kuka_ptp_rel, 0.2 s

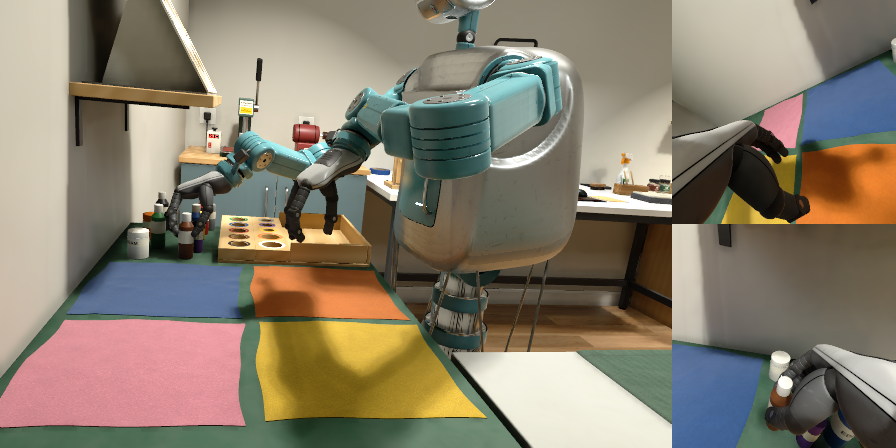R joints 51 16 -52 87 15 -65 82, 614 -36 859, 17 47 -87, 94 -34 0, 23, tips 15 26 124, 22 62 126, 4 65 125. L joints 79 45 -85 139 43 -115 119, 402 203 930, 0 0 -100, -82 -57 0, 60, tips 15 -10 124, 21 -85 125, 4 -84 125. Torso joints 286. Base. Camera 570 1006 1131, -24 -94 -22, -97 23 9

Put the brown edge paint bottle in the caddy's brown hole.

R: GRIP(7.9)
R: SET_index({index_x -0.4, index_y -1.2, index_z -0.4})
L: GRIP(59.8)
